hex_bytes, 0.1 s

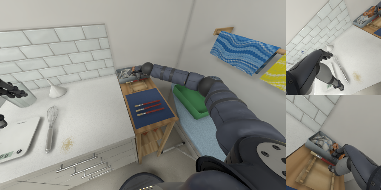R -40 455 632, -11 96 26, -33 -28 90, 17, tips 15 31 124, 24 62 126, 6 62 125, -10 40 66, -21 39 60. L -392 240 184, 0 100 0, 34 0 -94, 96, tips 15 12 123, 21 -106 124, 4 -106 125, -13 -107 122, -28 -104 102. Base. Head -20 46. Camera 1441, 0 72 70, 100 0 0

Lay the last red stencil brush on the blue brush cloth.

7FF8418627F47F87F8D35800800800800800800800800800800800800800800800800800800800800800000800800800800800800800800800800800800800800800800800800800800
